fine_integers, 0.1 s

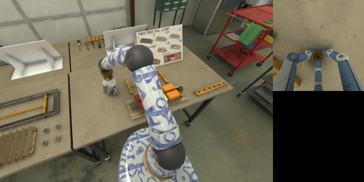R 559 171 866, 0 1 -100, 81 59 1, 22, tips 0 -20 146, 16 9 147, -16 9 146. Base. Camera 12 132 1547, 59 -16 -79, -26 -97 0
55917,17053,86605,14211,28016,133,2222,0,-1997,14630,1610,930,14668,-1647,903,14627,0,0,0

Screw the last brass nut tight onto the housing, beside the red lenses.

55930,17063,87875,14211,28016,134,752,0,-1138,14279,456,276,14109,-668,359,14125,2,2,0
